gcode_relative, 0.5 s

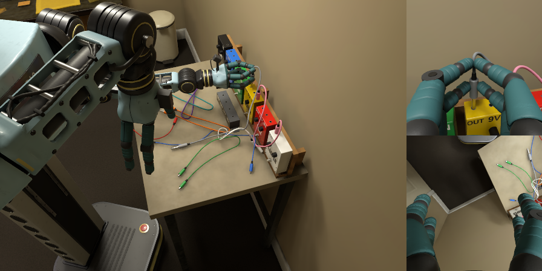R 411 -31 445, 0 0 -100, 0 100 0, 112, tips 19 -66 131, 19 66 131, -19 66 131, -19 -66 131. L 549 480 200, 95 30 5, 30 -95 -1, 0, tips 19 7 132, 19 -8 132, -19 -12 130, -19 11 130. Base. Camera 604 -349 888, -17 60 -78, 97 23 -4

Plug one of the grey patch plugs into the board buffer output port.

T1 G91 G1 X-0.4 Y-0.5 Z0.1
T2 G91 G1 X1.4 Y0.1 Z-22.9
